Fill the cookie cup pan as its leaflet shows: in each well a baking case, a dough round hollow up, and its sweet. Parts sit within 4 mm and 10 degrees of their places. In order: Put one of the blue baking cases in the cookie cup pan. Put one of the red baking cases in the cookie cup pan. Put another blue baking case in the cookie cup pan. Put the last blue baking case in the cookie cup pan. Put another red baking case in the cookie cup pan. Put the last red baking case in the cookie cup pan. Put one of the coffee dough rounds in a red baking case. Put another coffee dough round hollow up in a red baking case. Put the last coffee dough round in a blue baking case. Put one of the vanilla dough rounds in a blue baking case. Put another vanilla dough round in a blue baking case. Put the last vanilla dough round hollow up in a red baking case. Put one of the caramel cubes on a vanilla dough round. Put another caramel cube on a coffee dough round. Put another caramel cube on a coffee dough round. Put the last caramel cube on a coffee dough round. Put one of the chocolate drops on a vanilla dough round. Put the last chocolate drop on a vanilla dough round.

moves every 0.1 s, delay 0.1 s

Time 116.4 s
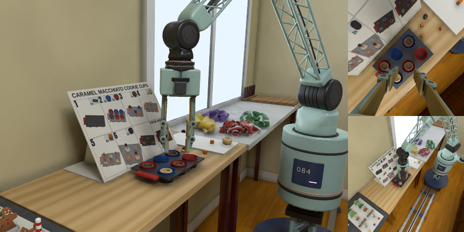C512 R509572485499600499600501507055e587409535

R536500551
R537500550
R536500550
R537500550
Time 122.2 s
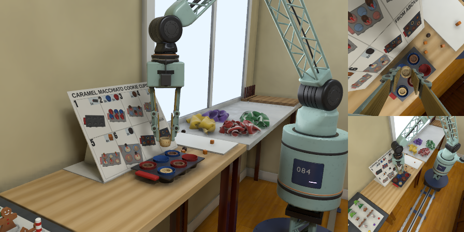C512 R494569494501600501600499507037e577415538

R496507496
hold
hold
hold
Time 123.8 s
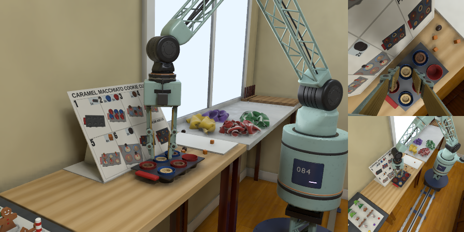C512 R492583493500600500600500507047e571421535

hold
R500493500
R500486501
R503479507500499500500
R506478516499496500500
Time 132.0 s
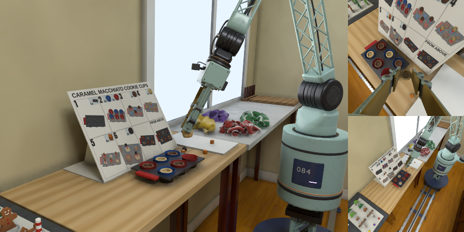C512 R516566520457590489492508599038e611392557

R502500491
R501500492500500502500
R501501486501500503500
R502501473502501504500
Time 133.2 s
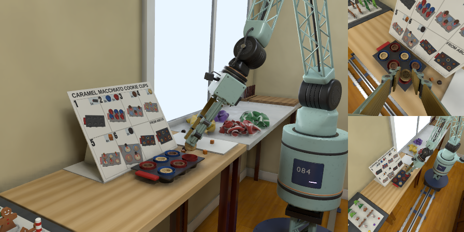C512 R519571498447585496493500600038e610397539

hold
R500509500
R500517499501500500500
R499520499
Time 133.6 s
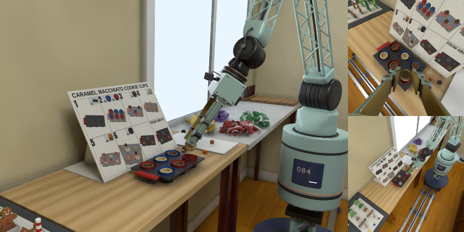C512 R519574498447585496493501600038e607399537

R501516500
R500513500
R500510500
R500507500
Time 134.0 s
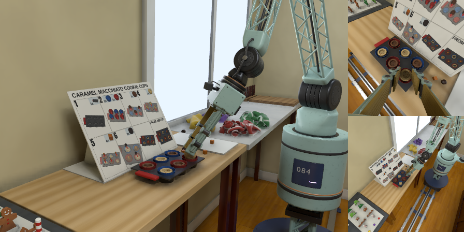C512 R519580498447585496493500600038e603402533

R500503500500500500515
R500500500500500500509
hold
hold
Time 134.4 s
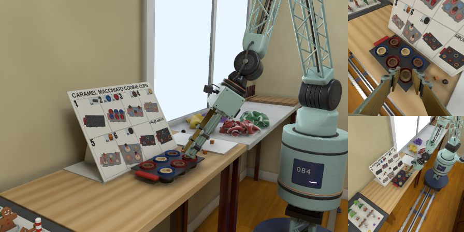C512 R519581498447585496493500600053e602403532

hold
hold
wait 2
R501493500
R501486502500500500482
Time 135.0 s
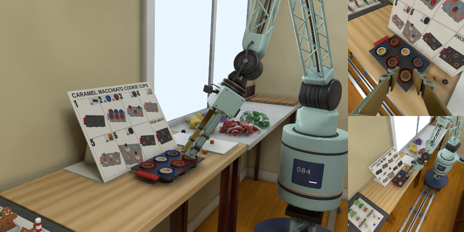C512 R519581498447585496493500600047e603402533

R504479509499501499500
R507479517498503497500
R511484525497505495500
R512493528497507493500
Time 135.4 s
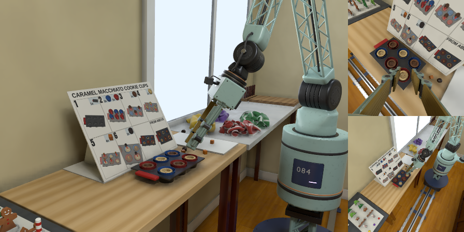C512 R522572504450586496497503600029e610396542

R513497530497508492500
R513498528497508492500
R510501524498507493500
R509503520498507493500
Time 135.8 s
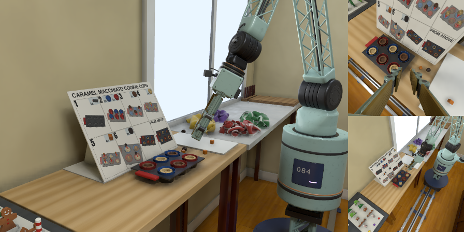C512 R526570515458591496507507599029e613393551

R509503520498507493500
R509502520499507493500
R509502519499507493500
R510502520498508493500
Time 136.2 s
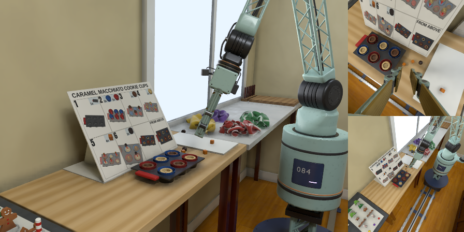C512 R530571524466594497518509598029e613391556

R511501524498509492500
R512501526499510491500
R512501526499510490500
R513502527499511490500
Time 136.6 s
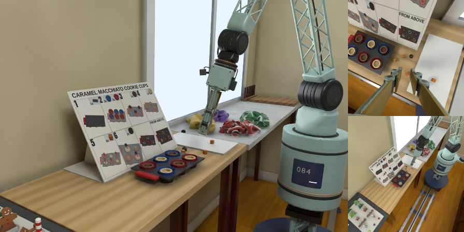C512 R534572534477597498532510594029e613391562

R516503534499513489500
R519503542499515488500
R518506542500513488500
R515508534501510490500
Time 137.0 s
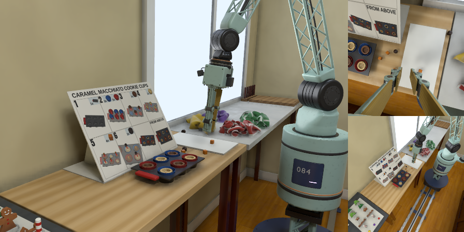C512 R541573549491600498551506586029e611390570

R510511523502507493500
R506511513502504496500
R502509506
hold
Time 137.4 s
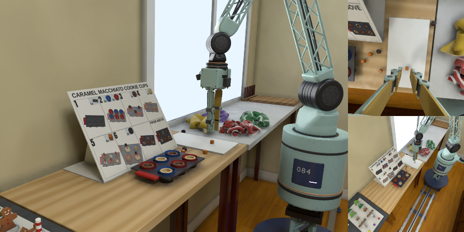C512 R545577558500600498558502581029e606392572

R501500500502500500500
hold
R500500500
hold
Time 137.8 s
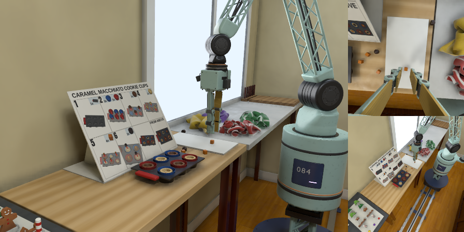C512 R545577558500600500558500581029e606392571

R500507500500501500500
R500515500
R499520500
R500519500500501500500
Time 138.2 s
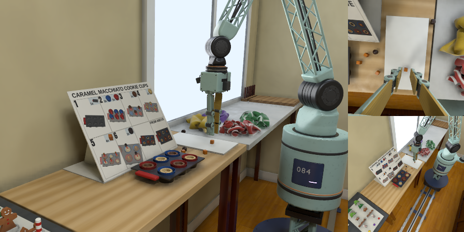C512 R545582558500600500559500581029e601395570

R500515500
R500511500
R500506500
R500503500
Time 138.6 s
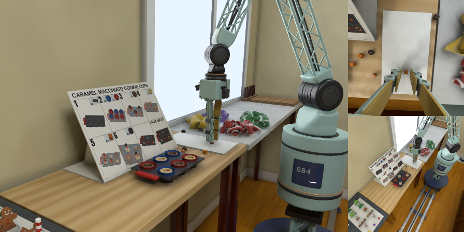C512 R545588558500600500559500580029e595397569

R500501500
hold
hold
hold
R500500500500500500480
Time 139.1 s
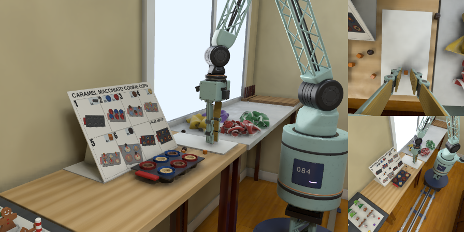C512 R545588558500600500559500580029e595397569

hold
hold
hold
hold
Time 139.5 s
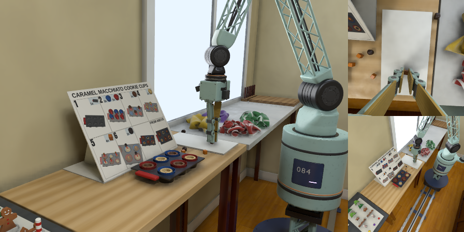C512 R545588558500600500559500580013e595397569

hold
R500497500500500500495
R500491500
R500482499
R499473498
R495467491
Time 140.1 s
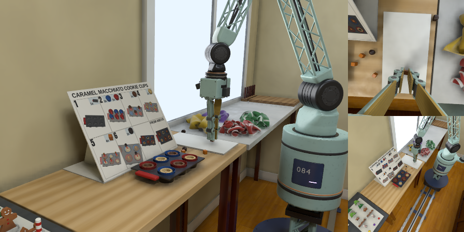C512 R544581558499600500559501580013e602394571

R487469477500499499500
R480477462
R473488450
R469495443499499500500
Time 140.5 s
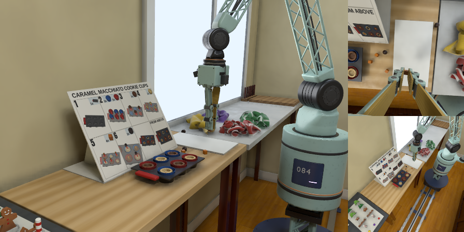C512 R538571546500600501559499581013e606393565

R467500440498499500500
R468501440
R468501440497498501500
R469501440
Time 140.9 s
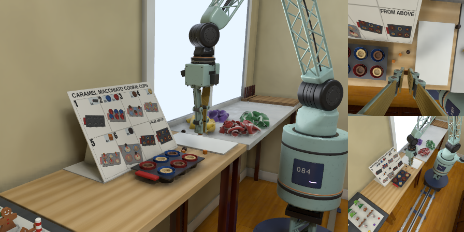C512 R525570521501600502558497581013e596400551

R468501440
R468502440497499501500
R468501440
R469502442498499502500
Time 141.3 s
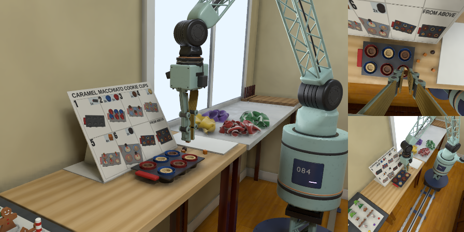C512 R512570496502600502556498583013e587409537

R472503447498499502500
R475505454
R480508463
R485510472
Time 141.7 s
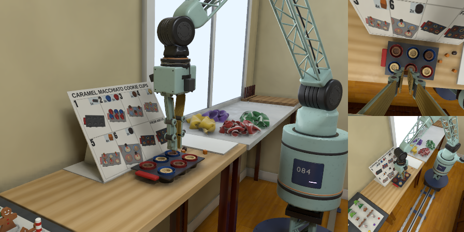C512 R501570474501600502556498583013e579419526

R491512483498499502500
R495510491
R498506497
R500502499499500500500
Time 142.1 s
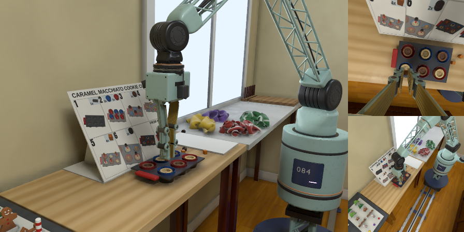C512 R498575468500600501555499584013e577422522

hold
hold
hold
R499510501
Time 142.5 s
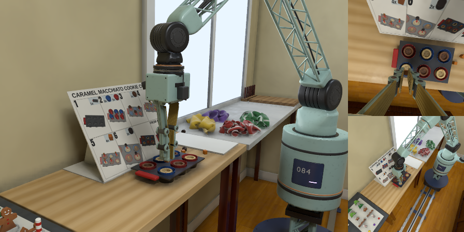C512 R498575468500600500555500584013e577422523

R499519501
R499520501
R500514500
R500507500
